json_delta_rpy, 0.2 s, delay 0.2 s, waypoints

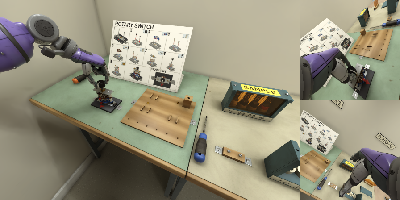R 415 -64 425, 0 0 -100, 100 0 0, 96, tips 15 -12 123, 21 106 124, 4 106 125, -13 107 122. L 480 394 107, -2 -3 -100, -80 60 0, 12, tips 18 -29 124, 16 -67 125, 7 -45 63, -10 -43 56. Base. Head 25 42. Camera 180 35 395, 67 31 -67, 42 -91 0

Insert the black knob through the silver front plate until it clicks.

{"right": {"position": {"x": -0.7, "y": 0.7, "z": 0.9}, "rotation": {"roll": 0.1, "pitch": -0.1, "yaw": -0.1}}, "left": {"position": {"x": 0.1, "y": 0.8, "z": -4.7}, "rotation": {"roll": 0.1, "pitch": 0.0, "yaw": -0.2}, "grip": 0.00, "thumb": {"thumb_x": 2.0, "thumb_y": -35.0, "thumb_z": -16.0}, "index": {"index_x": 4.7, "index_y": 34.9, "index_z": -16.8}, "middle": {"middle_x": 0.0, "middle_y": -0.1, "middle_z": 0.0}, "ring": {"ring_x": 0.0, "ring_y": 0.0, "ring_z": -0.1}}, "base": {"forward": -0.6, "left": -0.3, "turn_left": 0.0}}
